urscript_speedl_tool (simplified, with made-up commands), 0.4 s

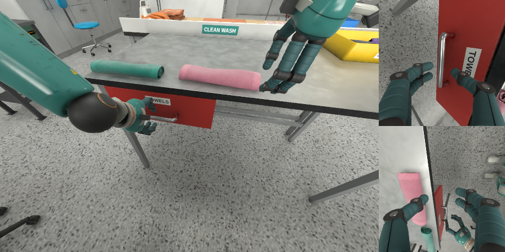R 168 131 264, -5 96 26, -20 25 -95, 52, tips 0 -35 145, 12 34 146, -12 34 146. L -132 324 335, 15 71 69, 15 -71 69, 34, tips 0 26 145, 12 -25 146, -12 -25 146. Base. Head 12 48. Camera 1038, 0 74 67, 100 0 0

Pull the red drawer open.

right: speedl(in_tool([0.000, 0.000, 0.000, 0.00, 0.00, 0.00]), a=5)
right: rq_move(149)
right: set_thumb([0.000, 0.000, 0.000])
right: set_index([0.000, 0.000, 0.000])
right: set_middle([0.000, 0.000, 0.000])
left: speedl(in_tool([-0.001, 0.000, 0.026, 0.00, 0.00, 0.00]), a=5)
left: rq_move(186)
left: set_thumb([0.000, 0.000, 0.000])
left: set_index([0.000, 0.000, 0.000])
left: set_middle([0.000, 0.000, 0.000])
set_base([0.000, 0.000, 0.000])
set_head([0.00, 0.00])
